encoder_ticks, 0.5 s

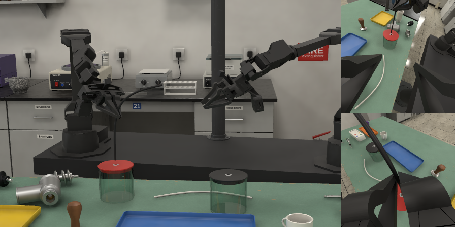R joints 28 0 104 42 34 113, 463 -173 1063, 45 65 -60, 88 -45 18, 3. L joints 48 -2 104 41 33 130, 339 59 1078, 23 -78 -58, -95 -30 2, 60. Camera 1919 360 1391, -95 -25 -21, -25 97 -2
2363,2049,3232,2523,2430,3334,3,2589,2027,3235,2512,2421,3527,60

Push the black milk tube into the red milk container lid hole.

2365,2049,3240,2527,2419,3334,0,2589,2027,3235,2512,2421,3527,60
